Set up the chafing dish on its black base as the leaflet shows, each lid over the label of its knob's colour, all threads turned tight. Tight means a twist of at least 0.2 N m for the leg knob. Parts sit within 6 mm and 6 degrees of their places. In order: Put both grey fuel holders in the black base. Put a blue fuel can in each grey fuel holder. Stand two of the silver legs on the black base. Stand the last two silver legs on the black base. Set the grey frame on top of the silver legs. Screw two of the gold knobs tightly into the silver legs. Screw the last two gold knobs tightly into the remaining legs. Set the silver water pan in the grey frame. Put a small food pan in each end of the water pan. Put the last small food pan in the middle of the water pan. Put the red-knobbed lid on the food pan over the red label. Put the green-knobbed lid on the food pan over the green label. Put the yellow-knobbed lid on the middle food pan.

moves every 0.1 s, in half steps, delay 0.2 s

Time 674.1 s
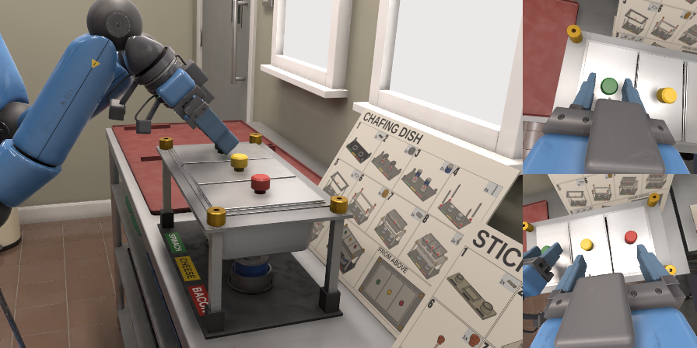C518 R488553462564574522533500406094e403572432 L487569507564573522532500405050e384566516

L468454490500500500540
L441460479500500500540
L426462472500500500540
L421466472500500500533
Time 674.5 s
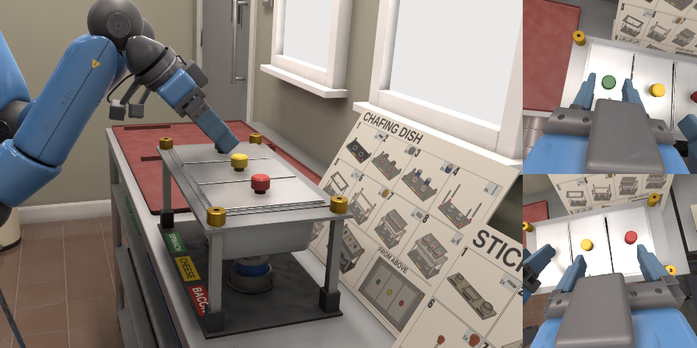C518 R488553462564574522533500406094e403572432 L481559505565573522532500405061e384566514

L436474477
L456484483
L477492492
hold
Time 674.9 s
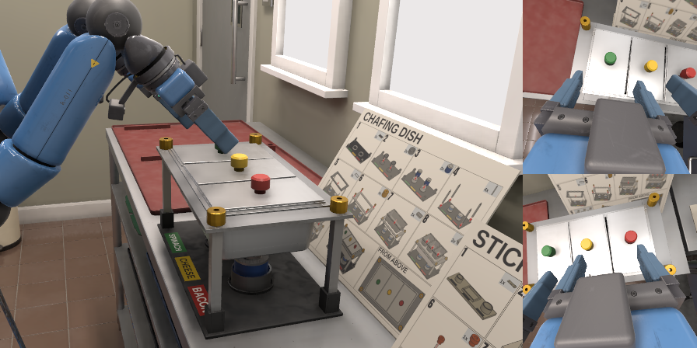C518 R488553462564574522533500406094e403572432 L468553500565573522532500405094e380567513

hold
hold
hold
hold
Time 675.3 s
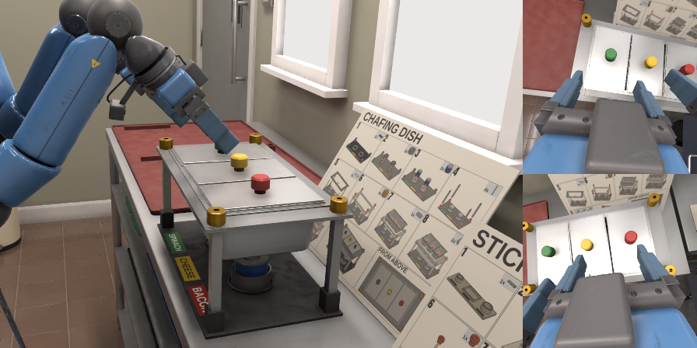C518 R488553462564574522533500406094e403572432 L466553500565573522532500405094e379567512

hold
hold
hold
hold
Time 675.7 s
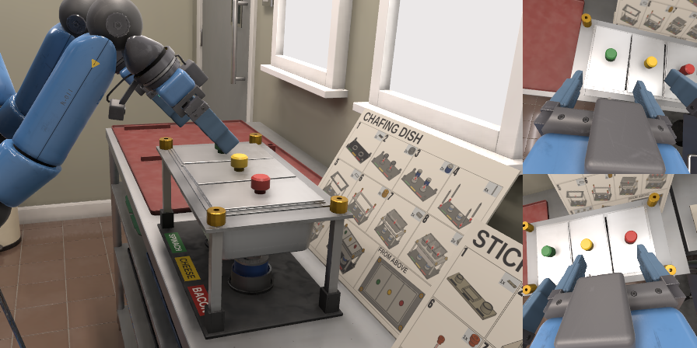C518 R488553462564574522533500406094e403572432 L466553500565573522532500405094e379567512

hold
hold
hold
hold
